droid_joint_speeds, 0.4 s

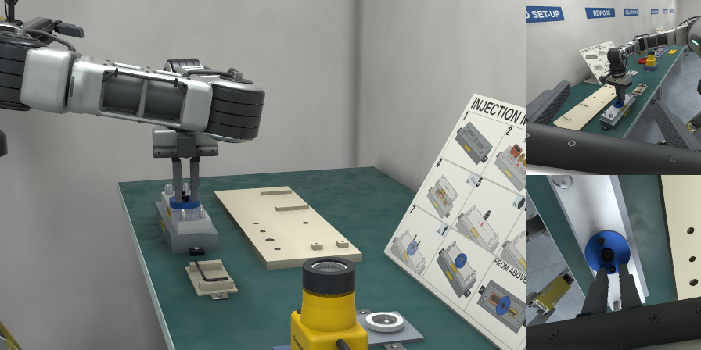R joints 78 29 -85 113 -100 93 14, 369 -67 77, 0 0 -100, 93 -36 0, 15. L joints -13 38 60 128 -41 90 -58, 253 288 318, 34 -94 -7, -89 -29 -35, 110. Torso joints 377. Base. Camera -229 -1406 471, 48 85 -24, 87 -49 0

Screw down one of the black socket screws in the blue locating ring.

[0.08, -0.01, -0.09, -0.05, 0.05, -0.07, -2.06, 1.00, 0.00, 0.00, 0.00, 0.00, 0.00, 0.00, 0.00, 0.00, 0.000, 0.000, 0.000, 0.000]
